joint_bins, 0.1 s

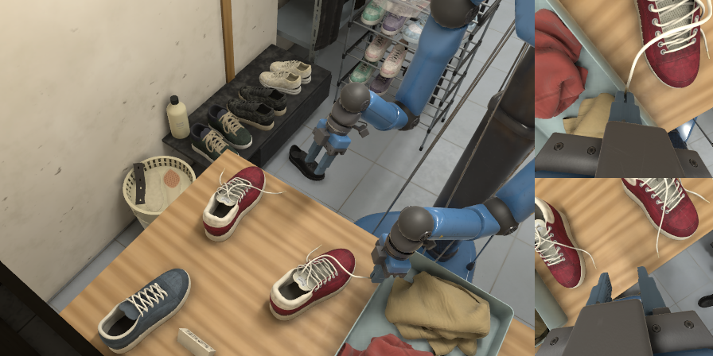R joints 0 1 135 0 -110 9, 471 -213 1030, 45 0 -89, -13 -99 -7, 40. L joints -14 13 109 -3 -109 -18, 524 116 956, 22 0 -97, -49 -86 -11, 2. Torso joints 720. Base. Camera 1045 342 2039, -35 -47 -81, -82 57 2

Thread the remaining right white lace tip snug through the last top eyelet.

128 128 128 128 128 128 109 125 128 121 130 129 159 0 128 128 128 128
